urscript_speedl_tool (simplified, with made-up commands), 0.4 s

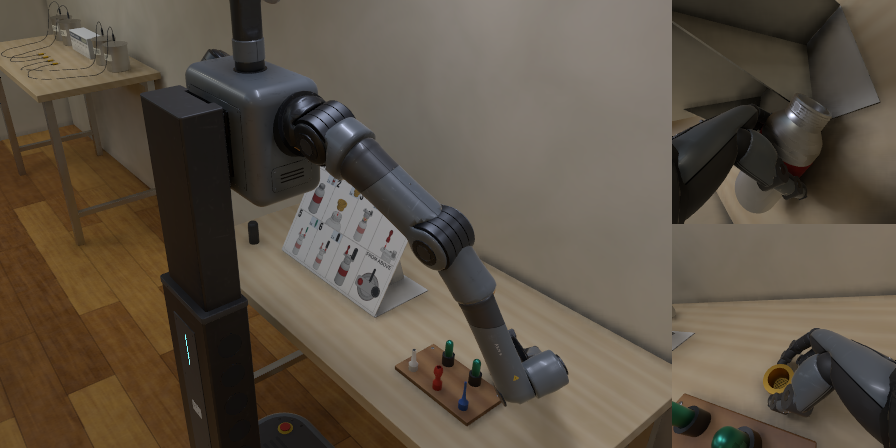R 367 986 1101, -49 71 50, 78 11 62, 26, tips 16 16 124, 26 72 125, 6 44 66, -13 41 59. L 87 976 1692, 38 91 -15, 34 1 94, 70, tips 17 1 125, 27 -84 124, 6 -88 125, -16 -88 121. Base. Camera 1010, -1 49 87, 100 1 0

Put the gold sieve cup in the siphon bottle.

right: speedl(in_tool([0.000, 0.000, 0.000, 0.00, 0.00, 0.00]), a=5)
right: rq_move(227)
right: set_thumb([0.001, -0.002, -0.001])
right: set_index([0.000, 0.000, 0.000])
right: set_middle([0.000, 0.003, -0.004])
right: set_ring([0.000, 0.000, 0.000])
left: speedl(in_tool([-0.028, 0.012, -0.044, 0.00, 0.00, 0.00]), a=5)
left: rq_move(109)
left: set_thumb([0.000, 0.000, 0.000])
left: set_index([0.000, 0.000, 0.000])
left: set_middle([0.000, 0.000, 0.000])
left: set_ring([0.000, 0.000, 0.000])
set_base([0.000, 0.000, 0.000])
